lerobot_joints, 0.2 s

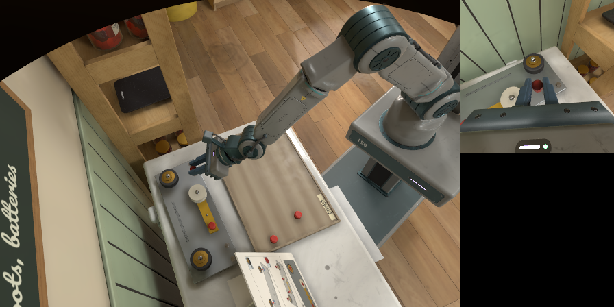R joints 21 39 -6 106 -145 19 -20, 642 -334 91, 59 -53 -61, -67 -74 0, 20. Torso joints 520. Base. Camera 799 107 919, -28 -42 -86, -75 66 -8
{"j1.pos": 21.1, "j2.pos": 39.0, "j3.pos": -5.7, "j4.pos": 106.3, "j5.pos": -145.1, "j6.pos": 19.4, "j7.pos": -20.5, "grip.pos": 18, "t1.pos": 519.9, "forward.pos": 0.0, "left.pos": 0.0, "turn_left.pos": 0.0}

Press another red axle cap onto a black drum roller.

{"j1.pos": 20.9, "j2.pos": 41.8, "j3.pos": -7.1, "j4.pos": 100.0, "j5.pos": -144.2, "j6.pos": 15.7, "j7.pos": -22.1, "grip.pos": 0, "t1.pos": 519.9, "forward.pos": 0.0, "left.pos": 0.0, "turn_left.pos": 0.0}
